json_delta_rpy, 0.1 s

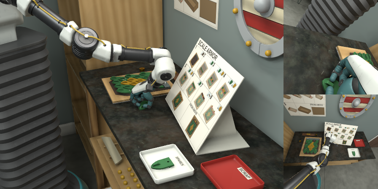R 273 -563 3, 10 8 -99, -30 95 4, 5, tips 17 32 106, 18 58 107, 6 45 63, -10 43 56, -22 42 51. Base. Camera -688 -1567 748, 62 65 -44, 71 -71 -4

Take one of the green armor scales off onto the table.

{"arm": {"position": {"x": -0.1, "y": 1.0, "z": 0.3}}}
